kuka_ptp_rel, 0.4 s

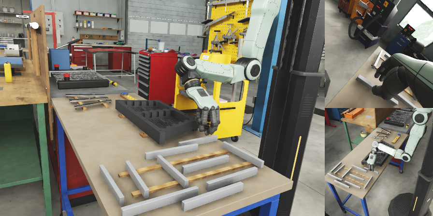R joints -22 4 95 40 -99 -87, 385 267 59, -2 5 -100, -42 90 5, 24, tips 19 35 149, 31 77 150, 8 77 150, -13 48 80. Torso joints 815. Base. Camera 667 1161 398, -12 -95 -28, -99 11 5

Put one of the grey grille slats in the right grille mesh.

PTP_REL {A1 0.19, A2 0.11, A3 -4.02, A4 -0.33, A5 3.14, A6 -2.36}
GRIP(14.7)
SET_thumb({thumb_x -0.2, thumb_y 6.0, thumb_z 0.1})
SET_index({index_x -0.8, index_y -4.1, index_z 0.0})
SET_middle({middle_x 0.0, middle_y -5.2, middle_z -0.1})
